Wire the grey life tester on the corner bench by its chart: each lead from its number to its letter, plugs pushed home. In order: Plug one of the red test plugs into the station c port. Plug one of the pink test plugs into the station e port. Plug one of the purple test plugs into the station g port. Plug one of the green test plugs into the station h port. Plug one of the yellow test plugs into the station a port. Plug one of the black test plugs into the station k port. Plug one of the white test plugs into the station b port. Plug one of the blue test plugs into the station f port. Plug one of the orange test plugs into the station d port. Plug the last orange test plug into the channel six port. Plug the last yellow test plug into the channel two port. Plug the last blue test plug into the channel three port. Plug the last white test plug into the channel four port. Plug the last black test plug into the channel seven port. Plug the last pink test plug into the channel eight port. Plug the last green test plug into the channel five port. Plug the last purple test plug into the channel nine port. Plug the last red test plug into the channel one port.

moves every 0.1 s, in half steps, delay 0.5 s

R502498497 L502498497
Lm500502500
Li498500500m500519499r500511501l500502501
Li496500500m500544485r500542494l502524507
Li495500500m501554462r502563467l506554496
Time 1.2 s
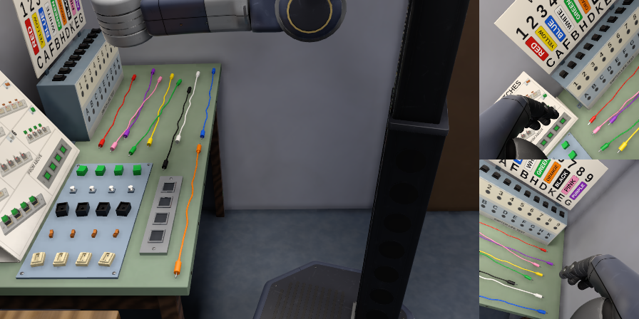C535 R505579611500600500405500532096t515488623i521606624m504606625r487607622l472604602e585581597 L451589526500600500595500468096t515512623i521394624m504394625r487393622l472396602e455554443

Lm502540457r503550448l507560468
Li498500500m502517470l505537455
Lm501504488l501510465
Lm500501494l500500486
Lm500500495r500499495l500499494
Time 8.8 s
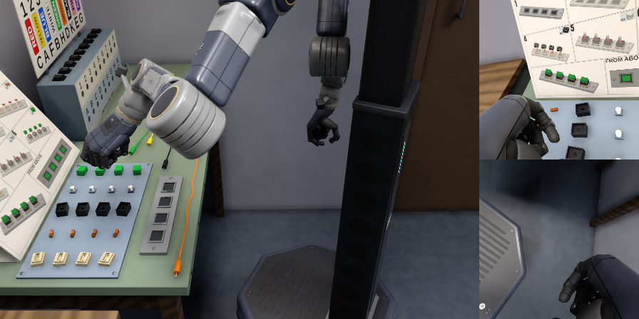C535 R569704567543586475425550543009t518530607i518565608m506543574r490540566l479539560e551605515 L420649483489597520588500548010t517471606i518435608m506457574r490460566l479461560e472583419

B544449438
B543451440
B540454444
B537458448
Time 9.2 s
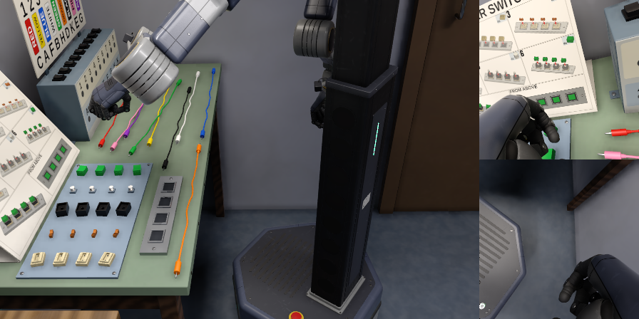C535 R576704593538586467435550557009t518530607i518565608m506543574r490540566l479539560e548604545 L414649538493597522595500531010t517471606i518435608m506457574r490460566l479461560e453583465

B533462454
B529467460
B525473467
B520479473
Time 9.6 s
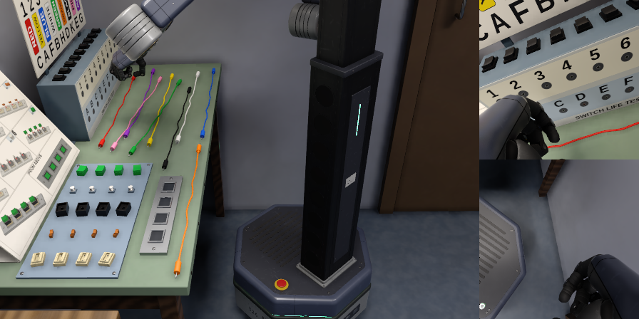C535 R588704616531586460447550568009t518530607i518565608m506543574r490540566l479539560e551604574 L418649593498597522599500513010t517471606i518435608m506457574r490460566l479461560e443582513

B514485481
B507492489
hold
hold
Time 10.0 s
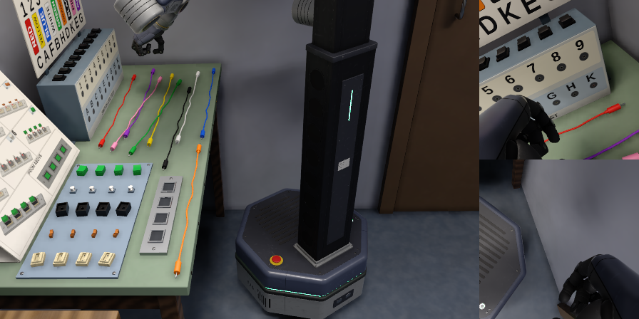C535 R599704631525586456456550574009t518530607i518565608m506543574r490540566l479539560e556604593 L428648631500597522600500499010t517471606i518435608m506457574r490460566l479461560e441582546

hold
hold
hold
hold
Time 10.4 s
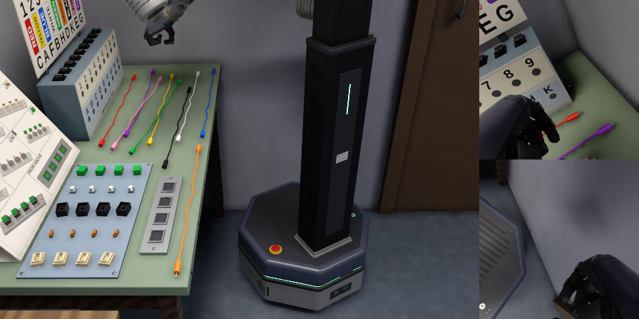C535 R604704637523586455460550576009t518530607i518565608m506543574r490540566l479539560e558604598 L433648645501597522600500494010t517471606i518435608m506457574r490460566l479461560e442582556

hold
hold
R501500498
hold
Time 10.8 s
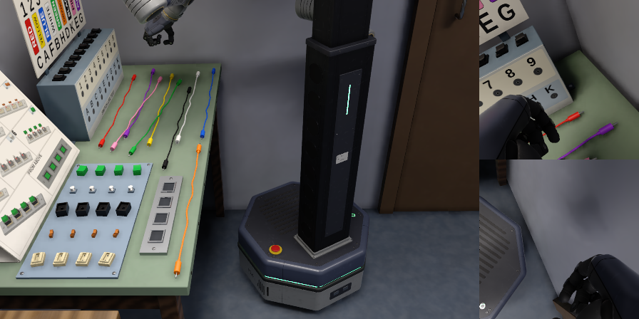C535 R603704636523586456460550577009t518530607i518565608m506543574r490540566l479539560e558604598 L432649643502597523600500494010t517471606i518435608m506457574r490460566l479461560e442583556

L499502502500498500500
L487512506499494497500
L472528512499486493500
L452544519500478491500
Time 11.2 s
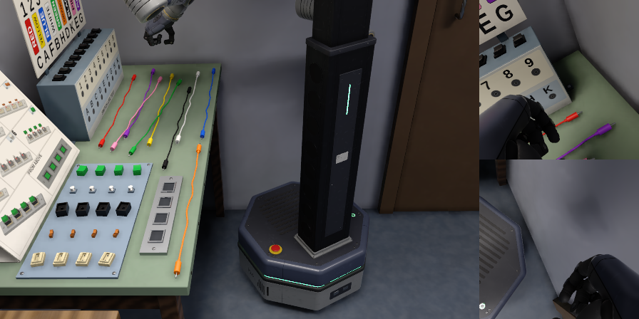C535 R603704636523586455460550577009t518530607i518565608m506543574r490540566l479539560e558604598 L432649644502597523600500494010t517471606i518435608m506457574r490460566l479461560e442583556

L440554525501474489500e499528543
L437554526501474489500e497522546
L443546523502478492500e496518544
L456532516501486494500
